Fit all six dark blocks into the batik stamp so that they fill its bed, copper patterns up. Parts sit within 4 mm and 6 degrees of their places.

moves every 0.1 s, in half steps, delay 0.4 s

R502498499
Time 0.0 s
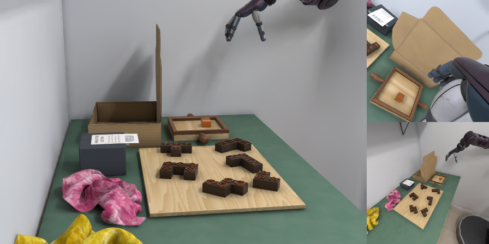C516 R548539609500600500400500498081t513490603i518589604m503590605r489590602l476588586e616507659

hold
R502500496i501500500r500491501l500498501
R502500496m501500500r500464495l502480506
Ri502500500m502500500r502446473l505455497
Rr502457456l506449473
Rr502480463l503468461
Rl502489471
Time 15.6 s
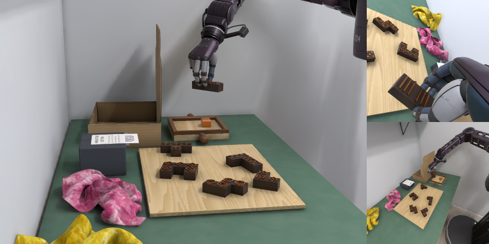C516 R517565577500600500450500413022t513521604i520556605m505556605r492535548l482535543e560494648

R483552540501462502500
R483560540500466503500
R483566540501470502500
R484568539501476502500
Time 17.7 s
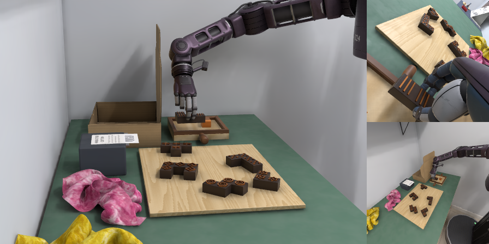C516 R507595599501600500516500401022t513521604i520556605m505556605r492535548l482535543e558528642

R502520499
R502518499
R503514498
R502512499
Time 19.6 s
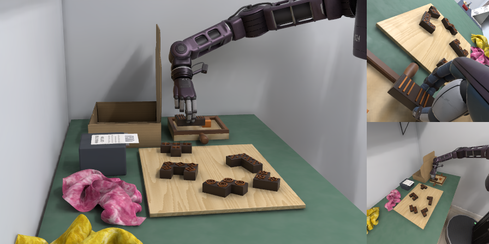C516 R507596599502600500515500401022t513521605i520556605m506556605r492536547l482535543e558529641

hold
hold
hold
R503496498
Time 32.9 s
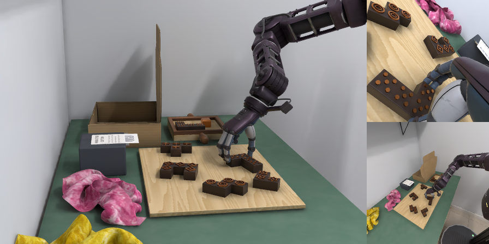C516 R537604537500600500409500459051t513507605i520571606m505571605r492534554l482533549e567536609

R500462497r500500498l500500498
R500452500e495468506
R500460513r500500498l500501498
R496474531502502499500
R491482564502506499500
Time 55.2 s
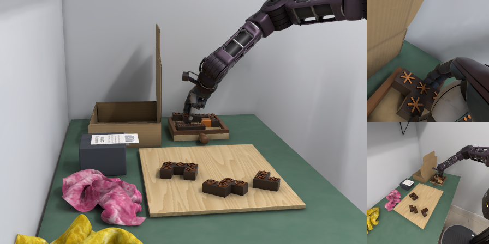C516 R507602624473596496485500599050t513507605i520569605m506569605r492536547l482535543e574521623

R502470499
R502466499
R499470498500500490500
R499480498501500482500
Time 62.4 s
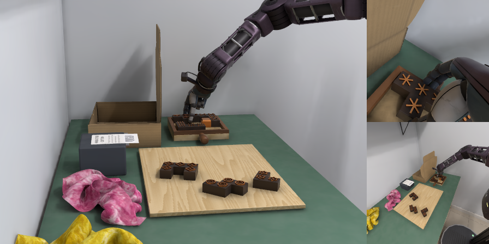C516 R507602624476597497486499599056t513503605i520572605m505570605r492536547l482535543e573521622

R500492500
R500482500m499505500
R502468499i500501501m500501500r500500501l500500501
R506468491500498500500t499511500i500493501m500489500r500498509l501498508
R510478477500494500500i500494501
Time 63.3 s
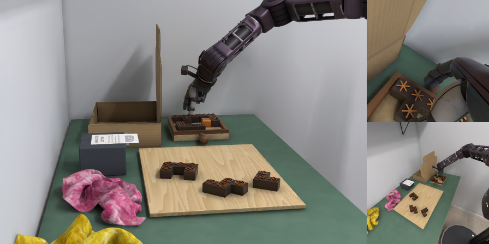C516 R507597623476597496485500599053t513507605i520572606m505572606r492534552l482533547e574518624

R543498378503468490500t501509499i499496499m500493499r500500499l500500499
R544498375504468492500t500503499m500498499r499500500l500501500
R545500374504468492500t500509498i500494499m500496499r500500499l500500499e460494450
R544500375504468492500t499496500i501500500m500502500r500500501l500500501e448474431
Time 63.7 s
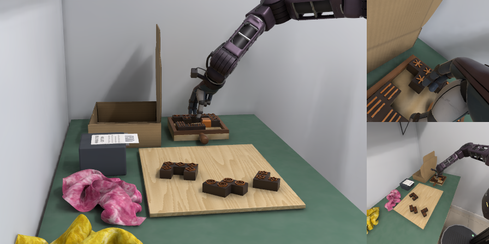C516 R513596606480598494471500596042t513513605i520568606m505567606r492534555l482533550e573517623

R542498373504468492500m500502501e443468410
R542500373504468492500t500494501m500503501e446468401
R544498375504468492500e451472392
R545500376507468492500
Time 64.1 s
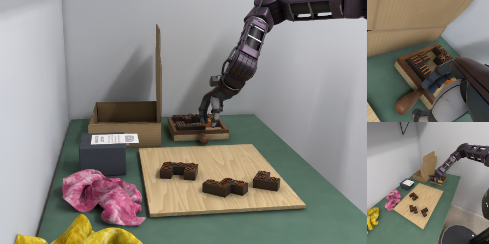C516 R522596582487599493450499587030t513520603i520563604m505562604r492534554l482533549e567517616

R545498374507468492500
R545500374505468494500e479486376
R544498375505468494500e489484376
R544498375506468495500e500490373
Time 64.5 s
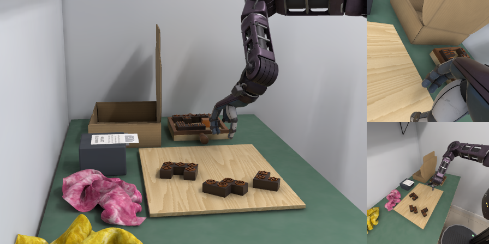C516 R530596557493600495432500573039t513514604i520565605m505565605r492534556l482533550e556511596

R543500378506470495500e508500384
R542502383503472498500e513506400
R537508402500476500500e514516425
R525506434498482501500e510514450
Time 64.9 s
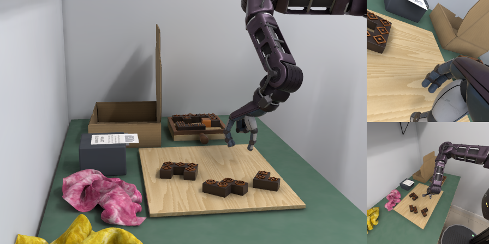C516 R539596532499600498418500557039t513514604i520565605m505565605r492534556l482533550e551508572

R515506464499490498500e507508472
R508502484499496498500e503502490
hold
hold
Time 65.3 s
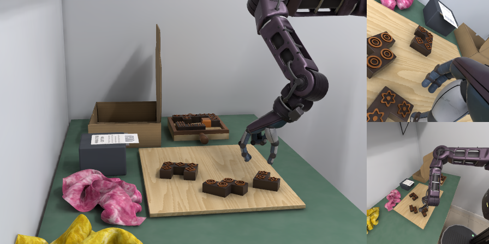C516 R546597510500600501409499541039t513514604i520565605m505565605r492534556l482533550e553509551

hold
hold
hold
R500500500
hold
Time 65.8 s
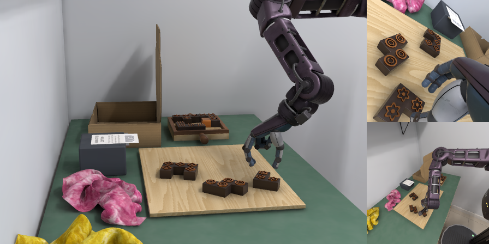C516 R548597507500600500407500538039t513514604i520565605m505565605r492534556l482533550e554511547

hold
R500500500
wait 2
R503512500501498502500
R503524500
R502528499e502530499
R502526499e501530502
R502518499e501522502
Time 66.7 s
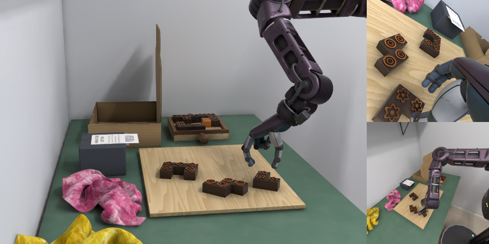C516 R547598507500600500407500538039t513514604i520565605m505565605r492534556l482533550e554511548

R502512499t500506500i500496500m500495500
hold
R503502500t500506500i500496500m500495500
Rt500504500i500496500m500495500
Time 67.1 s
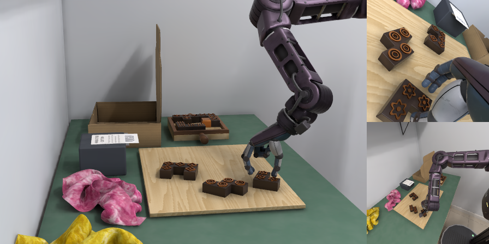C516 R547603507500600501407500537039t513514604i520565605m505565605r492534556l482533550e554515547

Rt500504500i500496500m500495500
Rt500504500m500495500
Rt500499500i500496501m500500499
Rt500501499i499501500m500499499
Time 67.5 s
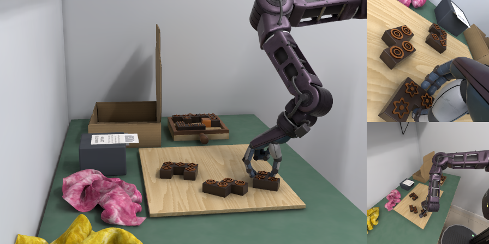C516 R547604507500600500407500537028t513519604i520561605m505560605r492534556l482533550e554517547

Rt500509498i499498499m500495498r500500499l500500499
Rt501516496i499495498m500492498r500500497l500500498
Rt501519495i499492498m500491497l501500498
R502492499l501500498
R502480499m499491497r500500498l501500498
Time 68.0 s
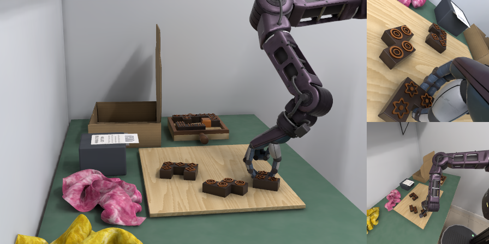C516 R547604507500600500407500537025t513520605i520557606m505558605r492534556l482533550e554517548

R502464499r500500498e497464502
R501452502500498500500r500500498l500500498e495452504
R498452511500492500500
R494456525500484500500r500500498l500500498
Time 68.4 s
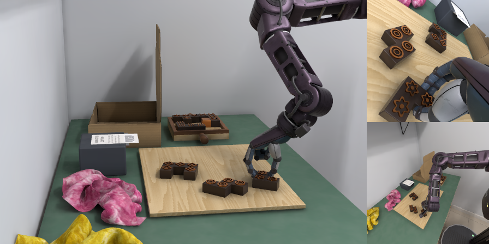C516 R547604507500600500407500537022t513522604i520557605m506557605r492534553l483533548e554517548

R487446550500468500500
R481428574500454500500
R477414592500442500500r500501498l500501499
R477412600499438498500e523422678
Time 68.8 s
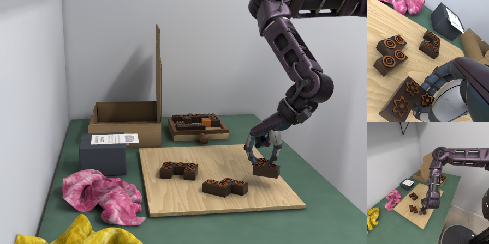C516 R547596508500600500406500535022t513522604i520557605m505557605r492533551l482533546e553509549

R479422598499436498500e545454699
R476432598500436500500e568484707
R474446599502436499500e586504688
R476458598502436499500r499501499l500501499e598516664
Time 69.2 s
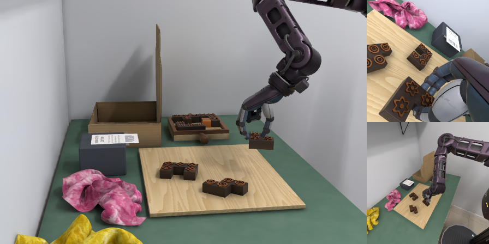C516 R543583522499600500400499507022t513522604i519557605m505557605r492534549l482533544e552494569

R478476594500438500500e594518625
R477490590500440500500e580510590
R478502581500444500500e558500554
R478512571500452503500e539508536
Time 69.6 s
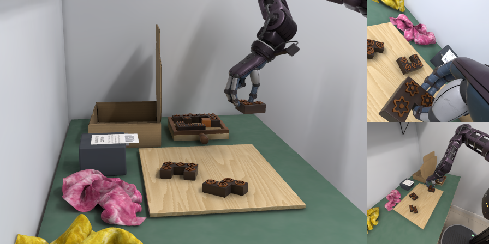C516 R538569542501600500407501463022t513522604i519557605m505557605r492534548l482534544e565489608

R479518566500456503500e530536533
R480528567501454502500e528568537
R482538573502450499500e519582528
R481550582500446500500e505574514
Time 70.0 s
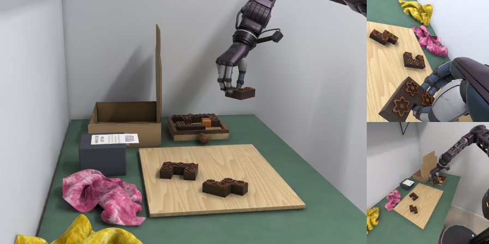C516 R534566560501600500429501429022t513522604i519557605m505557605r491535547l482535543e581491627

R479564588498440501500
R477576592500436503500
R476582591501438502500
R479574578501446502500
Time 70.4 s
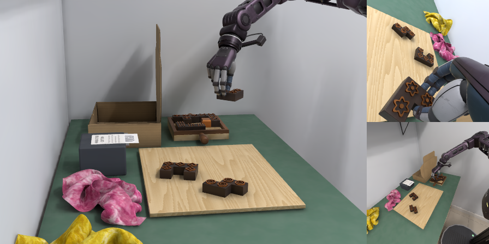C516 R530572574501600500455501411022t513522604i519557605m505557605r491535547l482535543e586502633

R486554555501462502500
R493532530501476502500
R497512512
hold
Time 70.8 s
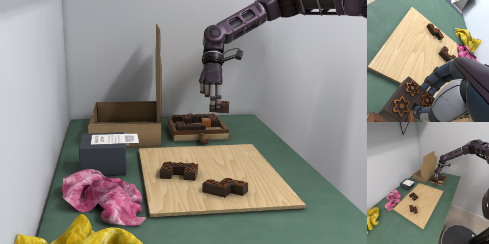C516 R525586593501600500495500400022t513522604i519557605m505557605r491535547l482535543e581514630

hold
hold
R503504498502498499500
R503510498500496497500
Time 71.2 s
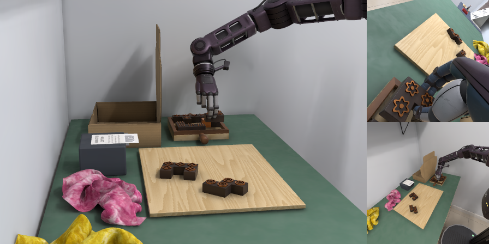C516 R523594601500600499514499401022t513522604i519557605m505557605r491535547l482535543e575520625

R503514498
R502514499
R502516499
R500516500
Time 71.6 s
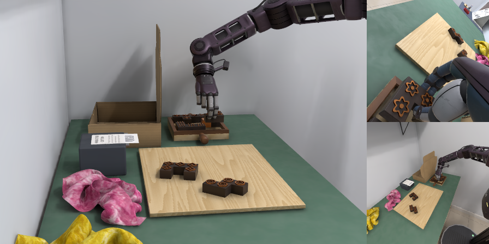C516 R523595601501600500515500401022t513522604i519557605m505557605r491535547l482535543e575520625

R500516500
R502516499
R502516496
R502514496
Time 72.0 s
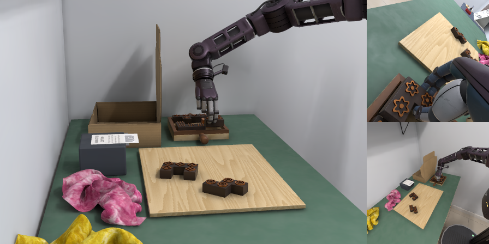C516 R523598601501600500516499401022t513522604i519557605m505557605r491535547l482535543e574523623

hold
R502502499
Rt500517494r500501500
hold
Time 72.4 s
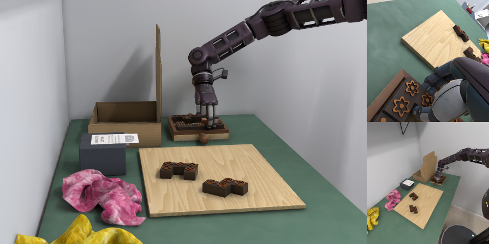C516 R523602601502600500516499401022t513522604i519557605m505557605r491535547l482535543e573525621

hold
Rt500509498i500496499m500496499
Rt501500500i500500501m500499500r500499500
Rt500498500i500502500m500502500
Rt500496500i500505500m500505500
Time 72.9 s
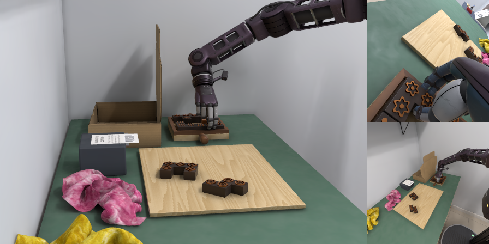C516 R523602601501600499516499401022t512522604i519557605m505557605r491536547l482535543e573526621

Rm500504500
hold
Rm500503501
Ri500503500m500503501
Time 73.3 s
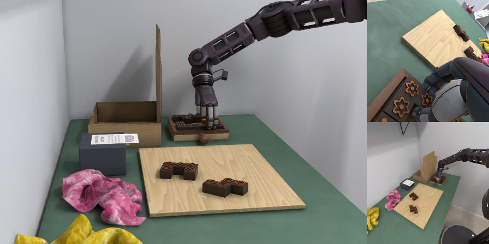C516 R523602601501600499516499401025t513520604i520557605m505557605r492535547l482535543e573526621

R503498498
R503492498m500504501e500490503
R502480499i500499500e502484506
R502468499m500501500r500500501l500500501e502476509
R506470491t500487500i500511501m500512500r500499503l500499503e507478512
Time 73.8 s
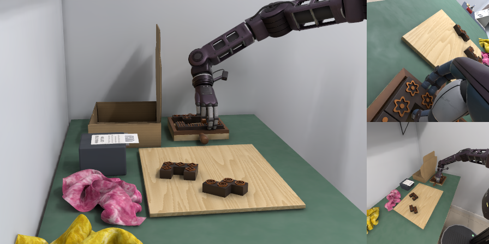C516 R523602601501600500516499401030t512517604i519561605m505560605r492535547l482535543e573526621

R510480477500504500500t500482500i500517501m500516500r500501504e512486516
R520490450500510500500r500499505l501499504e522490523
R530492417500516500500l500500503e524488525
R541492392500520500500r500499504e521484522
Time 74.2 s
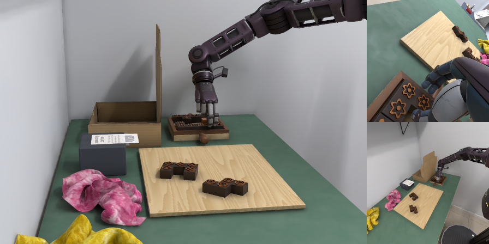C516 R523599601501600500516499401033t512517604i519562605m505563605r492535547l482535543e573523622

R543494378498522501500r500500502l500500501e507484510
R541496372498524501500r500500502l500500501
R534498369498524501500
R527498370500524500500
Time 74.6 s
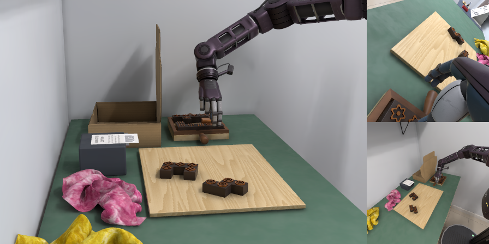C516 R526597592501600500510500400066t512500604i520578606m505579605r492534553l482534547e577520626

R521500369500524500500l501499501e446480445
R513498370500524500500e445486434
R504498369498524501500e447502430
R496498368498524501500e448518417
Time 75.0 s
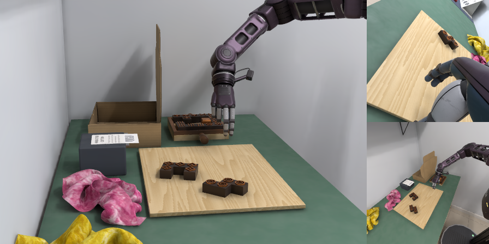C516 R534596568501600500494500400067t512499604i519579606m505579605r492534555l482534549e576517626

R489502368498526501500
R477498370500526500500
R470500370500526500500
R465502374500526500500
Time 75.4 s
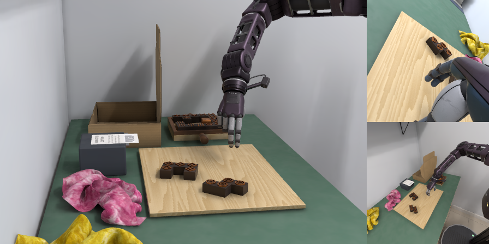C516 R536596542500600500478501402067t512499604i519579606m505579605r492533555l482533550e564514613

R463508380500524503500
R468510401500520503500e488528404
R477510430501516502500
R484506462
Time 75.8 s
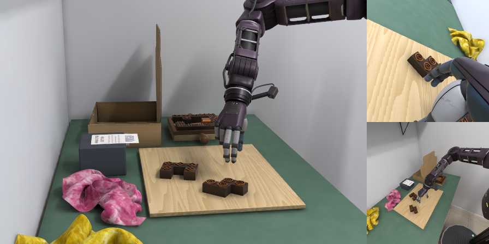C516 R532596516501600500462501407067t512499604i519579606m505579605r492533555l482533550e556521594

R494504485
R498500497498502501500
R501500502
hold
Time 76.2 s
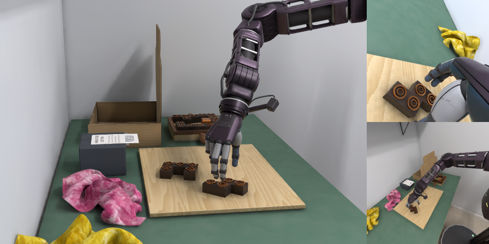C516 R526597496500600500450500413067t512499604i519579606m505579605r492533556l482533550e553526575

hold
R503510498
R504520499
R504526499
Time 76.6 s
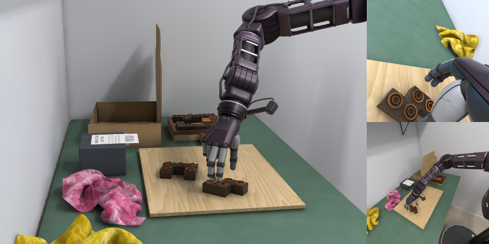C516 R525598494500600500449500414067t512499604i519579606m505579605r492533556l482533550e553527573

R502524499
R502520499
R502512499t500506501i500497500m500495500
hold
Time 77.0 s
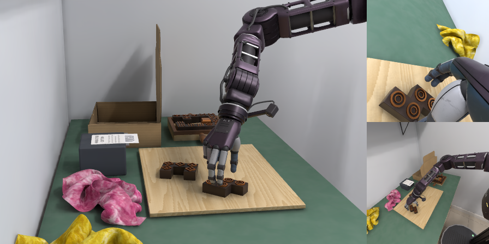C516 R525600494500600500449500414067t512499604i519579606m505579605r492533556l482533550e553529573

Rt500505500i500497500m500495500
Rt500503500i500497500m500495500
Rt500502500i500497500m500495500
Rt500503500i500497500m501495500
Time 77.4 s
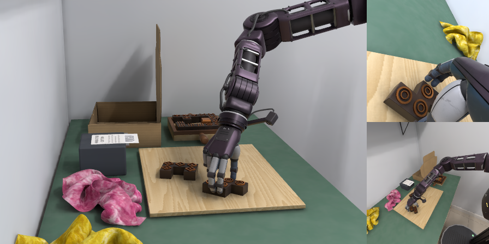C516 R525604494500600500449500414065t512500604i519578606m505578605r492533556l482533550e554531572

Ri500496500m501500500
Rt500498500
Ri500496500
Rt500504500i500499500m500497500
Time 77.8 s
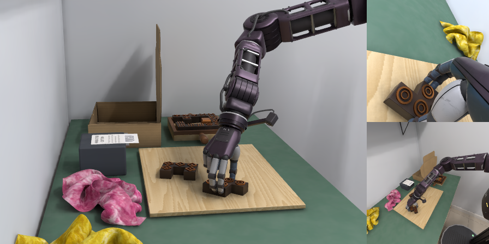C516 R525604494500600500449500414054t512505605i519574606m505571606r492533556l482533550e554532572

Rt501512500i500497500m499494499r500501498l500500499
Rt501519498i500493499m499491498r500500497l500500498
R502498499t501518498i500491499m500491498
R502490499t501518498i500490499m500490498r500500498l501500498
